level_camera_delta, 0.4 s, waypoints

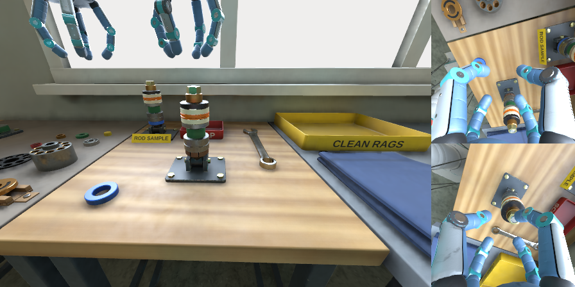R -45 -36 287, 0 100 0, 34 0 94, 46, tips 0 -30 123, 29 0 123, 0 29 123, -29 0 123. L -250 -38 344, 0 100 -1, -49 1 87, 53, tips 0 33 123, 33 0 123, 0 -33 123, -33 0 123. Base. Camera 210, 0 41 91, 100 0 0

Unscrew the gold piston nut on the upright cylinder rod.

R499499498500500500501t500500500i500500500m500500500r500500500 L499499498500500500501i500500500m500500500r500500500 B526497525
